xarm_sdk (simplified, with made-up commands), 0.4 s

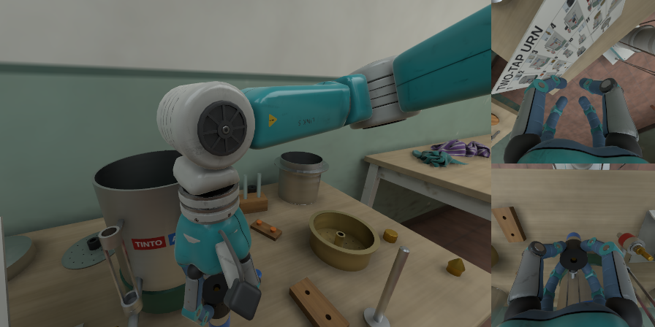R 317 -100 156, 0 0 -100, 79 61 0, 34, tips 0 -23 123, 24 0 123, 0 24 123, -23 0 123. L 354 353 332, 0 -1 -100, -10 -100 1, 30, tips 0 22 123, 22 0 123, 0 -22 123, -22 0 123. Base. Camera 156 -47 395, 80 -48 -35, -51 -86 0
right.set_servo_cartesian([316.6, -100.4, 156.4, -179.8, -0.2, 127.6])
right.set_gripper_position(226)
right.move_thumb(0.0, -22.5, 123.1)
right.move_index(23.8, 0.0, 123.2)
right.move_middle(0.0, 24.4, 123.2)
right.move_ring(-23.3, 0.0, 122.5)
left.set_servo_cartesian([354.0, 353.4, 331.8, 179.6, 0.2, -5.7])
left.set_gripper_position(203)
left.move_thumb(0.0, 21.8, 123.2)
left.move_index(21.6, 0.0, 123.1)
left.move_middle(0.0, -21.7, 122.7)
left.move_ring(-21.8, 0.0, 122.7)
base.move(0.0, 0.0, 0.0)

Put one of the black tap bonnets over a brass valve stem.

right.set_servo_cartesian([316.0, -100.1, 150.2, -179.8, -0.1, 127.5])
right.set_gripper_position(122)
right.move_thumb(0.0, -12.5, 119.1)
right.move_index(8.9, 0.0, 117.2)
right.move_middle(2.0, 9.4, 117.2)
right.move_ring(-10.3, 0.0, 117.5)
left.set_servo_cartesian([353.9, 353.4, 331.8, 179.6, 0.2, -5.7])
left.set_gripper_position(205)
left.move_thumb(0.0, 22.2, 122.7)
left.move_index(21.7, 0.0, 123.1)
left.move_ring(-21.7, 0.0, 122.8)
